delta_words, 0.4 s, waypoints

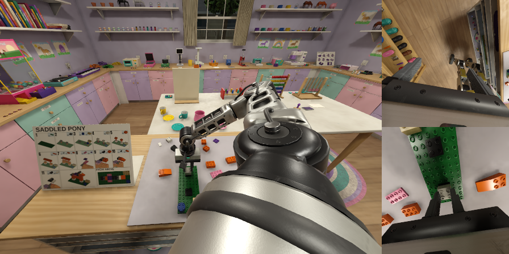R -14 534 388, 0 100 0, -100 0 -5, 24. L -473 185 -258, 0 100 0, 53 0 85, 110. Base. Head -58 36. Camera 591, 0 59 81, 100 0 0

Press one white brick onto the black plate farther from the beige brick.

R right 2 down 3 near 1 tipaway 0 close 24 L right 0 B500500500 E501500
